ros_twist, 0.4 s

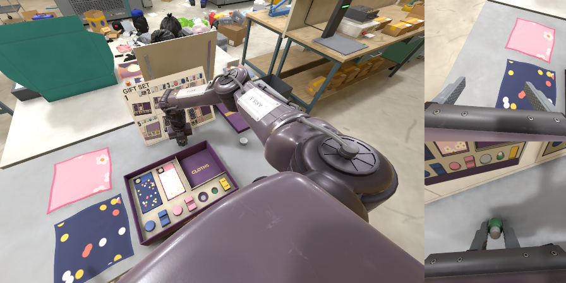R 588 -261 19, 0 0 -100, -42 -91 0, 26. L 411 402 237, 64 0 -77, 0 -100 0, 110. Base. Head -41 53. Camera 112 -49 698, 45 -39 -80, -66 -75 0

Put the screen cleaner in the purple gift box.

right_twist: {linear: {x: 0.001, y: 0.003, z: 0.025}, angular: {x: 0.00, y: 0.01, z: 0.00}}
right_gripper: {position: 0.023}
left_twist: {linear: {x: 0.000, y: 0.000, z: 0.000}, angular: {x: 0.00, y: 0.00, z: 0.00}}
left_gripper: {position: 0.110}
cmd_vel: {linear: {x: 0.000, y: 0.000}, angular: {z: 0.000}}
head: {pan: 0.00, tilt: 0.00}
